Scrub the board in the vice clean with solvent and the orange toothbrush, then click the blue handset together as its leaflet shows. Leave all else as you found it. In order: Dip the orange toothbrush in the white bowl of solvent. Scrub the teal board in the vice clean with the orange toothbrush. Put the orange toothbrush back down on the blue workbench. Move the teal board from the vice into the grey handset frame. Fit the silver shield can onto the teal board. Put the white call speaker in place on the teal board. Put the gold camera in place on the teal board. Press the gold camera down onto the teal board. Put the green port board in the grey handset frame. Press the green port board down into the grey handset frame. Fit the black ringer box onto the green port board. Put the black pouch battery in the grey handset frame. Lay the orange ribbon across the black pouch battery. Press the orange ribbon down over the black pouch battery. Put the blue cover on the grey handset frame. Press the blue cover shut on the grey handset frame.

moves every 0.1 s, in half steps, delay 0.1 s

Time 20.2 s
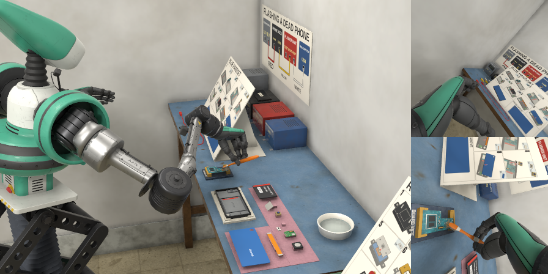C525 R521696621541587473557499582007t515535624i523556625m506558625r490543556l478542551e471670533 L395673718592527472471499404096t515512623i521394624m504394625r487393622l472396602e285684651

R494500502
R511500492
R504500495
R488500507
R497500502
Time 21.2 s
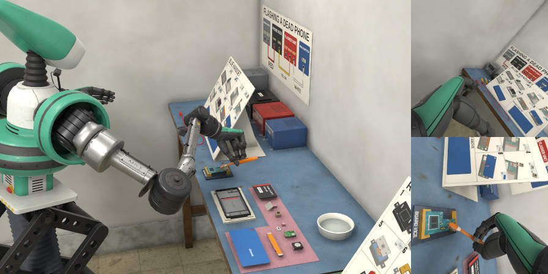C525 R519696622541587473557499582007t515535624i523556625m507558625r490543556l478542551e471671534 L395673718592527472471500404096t515512623i521394624m504394625r487393622l472396602e285684651

R504500499t502515495i499492497
R489500508
R497500502
R512500493e504488492
R503500498e502492496
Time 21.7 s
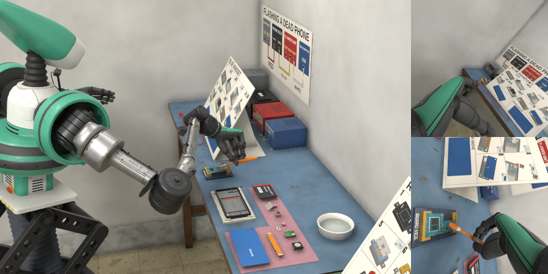C525 R519697622541587473557499582007t515535624i524556625m507558625r490543556l478542551e471671534 L395673718592527472471500404096t515512623i521394624m504394625r487393622l472396602e285684651

R488498507
R496498501
R512500489
R502500493
R486500505
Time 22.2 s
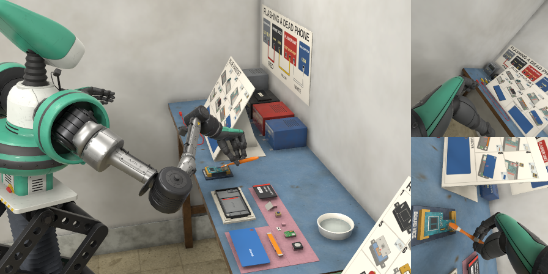C525 R520696621541587472557499582007t515535624i524556625m507558625r490543556l478542551e471670533 L395673718592527472471499404096t515512623i521394624m504394625r487393622l472396602e285684651

R494500502
R511500492
R504500495
R488500507
R497500502
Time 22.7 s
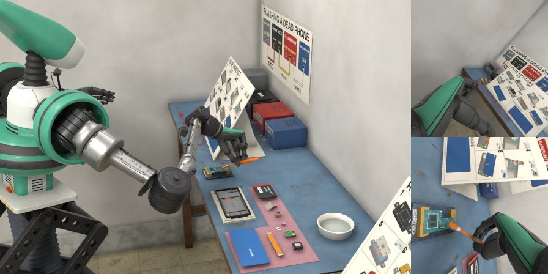C525 R520697621541587472557499582007t515535624i524556625m507558625r490543556l478542551e471670532 L395673718592527472471499404096t515512623i521394624m504394625r487393622l472396602e285684651

R512500493
R504500499
R490500510
R498500504
R514500495
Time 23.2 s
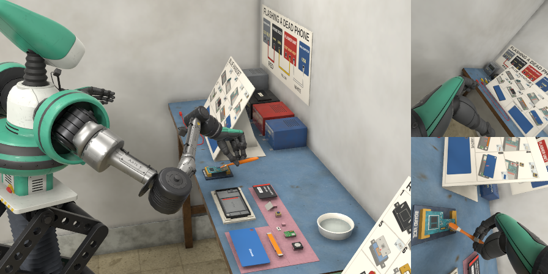C525 R519697622541587473557499582007t515535624i524556625m507558625r490543556l478542551e471670533 L395673718592527472471500404096t515512623i521394624m504394625r487393622l472396602e285684651

R504500499
R489500508
R497500502
R512500493
R505500496
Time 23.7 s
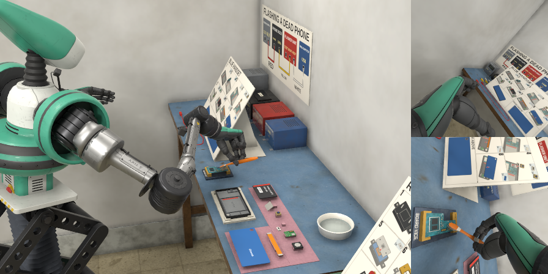C525 R520697622541587473557499582007t515535624i524556625m507558625r490543556l478542551e471671534 L395673718592527472471499404096t515512623i521394624m504394625r487393622l472396602e285684651

R488500507
R494500502
R510500490
R502500493
R488500504t503515495
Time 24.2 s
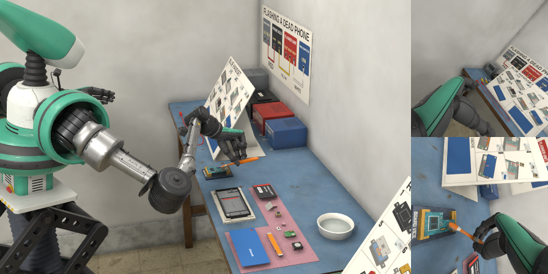C525 R520697621541587472557499582007t515535624i524556625m507558625r490543556l478542551e471670533 L395673718592527472471499404096t515512623i521394624m504394625r487393622l472396602e285684651

R496500501
R511500492
R502500496
R488500507
R497500502
